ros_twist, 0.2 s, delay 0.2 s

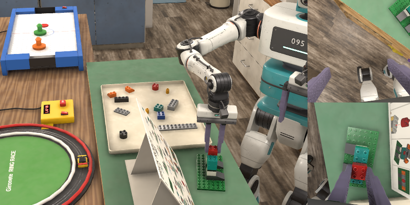R 523 -98 107, 0 0 -100, 55 -83 0, 30. L 414 151 253, 0 0 -100, 0 -100 0, 128. Base. Camera 1664 483 1042, -69 -51 -51, -60 80 2

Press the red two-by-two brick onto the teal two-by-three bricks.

right_twist: {linear: {x: 0.000, y: 0.001, z: -0.021}, angular: {x: 0.00, y: 0.00, z: -0.05}}
right_gripper: {position: 0.000}
left_twist: {linear: {x: 0.000, y: 0.000, z: 0.000}, angular: {x: 0.00, y: 0.00, z: 0.00}}
left_gripper: {position: 0.128}
cmd_vel: {linear: {x: 0.000, y: 0.000}, angular: {z: 0.00}}
